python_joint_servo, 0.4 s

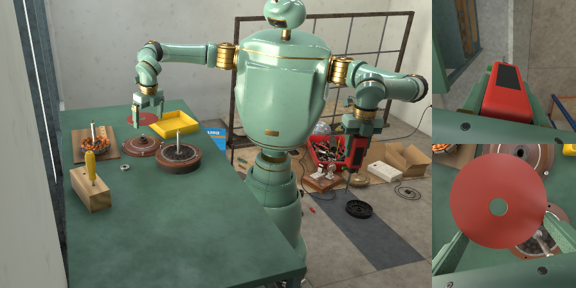R joints 103 74 -91 103 132 -122 2, 436 -434 184, -5 -8 -100, -93 36 1, 109. L joints 106 52 -85 89 139 -126 106, 519 320 244, 1 0 -100, -40 92 0, 42. Torso joints 331. Base. Camera 1699 233 842, -84 -26 -47, -31 95 4
right.servo_j([1.795, 1.285, -1.590, 1.796, 2.299, -2.126, 0.037])
right.gripper.move(0.109)
left.servo_j([1.844, 0.910, -1.491, 1.560, 2.433, -2.199, 1.851])
left.gripper.move(0.042)
torso.move(0.331)
base.move(0.000, 0.000, 0.000)

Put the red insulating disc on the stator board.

right.servo_j([1.742, 1.328, -1.537, 1.569, 2.232, -2.110, -0.244])
right.gripper.move(0.102)
left.servo_j([1.847, 0.909, -1.492, 1.560, 2.435, -2.201, 1.854])
left.gripper.move(0.032)
